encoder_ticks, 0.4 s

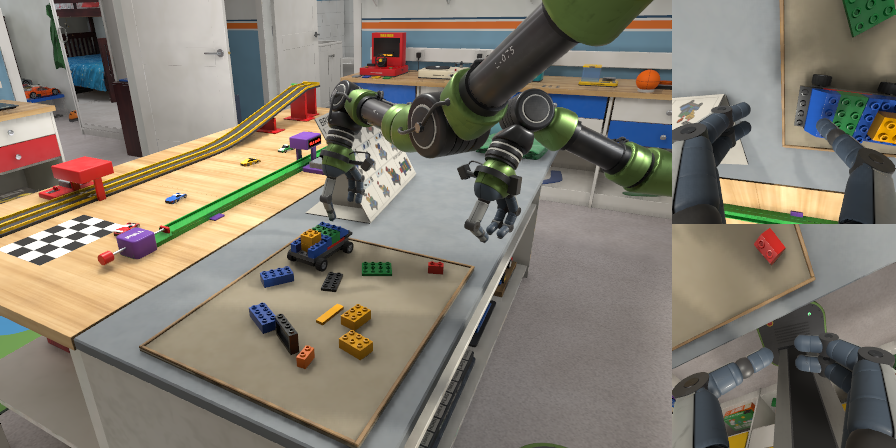R joints -36 -16 132 27 -86 140, 302 1 118, 0 0 -100, -14 -99 0, 21, tips 0 -19 130, 12 18 131, -12 18 131. L joints -23 43 50 -29 -107 -67, 657 12 100, 1 -14 -99, -10 99 -14, 73, tips 0 45 145, 12 -44 146, -12 -44 147. Torso joints 616. Base. Camera -46 802 533, 62 -67 -41, -74 -67 -3
1637,1871,3545,2358,1067,3638,21,0,-19,130,12,18,131,-12,18,131,1785,2542,2614,1717,826,1291,73,0,45,145,12,-44,146,-12,-44,147,616,0,0,2048

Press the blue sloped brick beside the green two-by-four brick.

1638,1872,3545,2359,1066,3638,21,0,-20,130,12,19,131,-12,18,131,1793,2531,2601,1718,849,1296,72,0,46,146,12,-45,147,-12,-44,147,616,0,0,2048
